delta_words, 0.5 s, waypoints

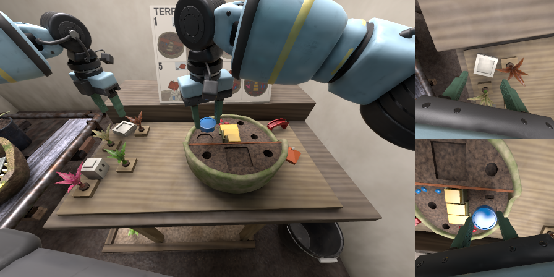R -1 239 295, 3 100 1, -94 3 -33, 47. L -317 267 386, 0 100 -1, 94 0 -35, 67. Base. Head 9 46. Camera 379, 0 72 69, 100 0 0

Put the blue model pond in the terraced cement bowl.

R left 12 down 28 away 6 cw 1 close 10 L right 0 ccw 1 B500500500
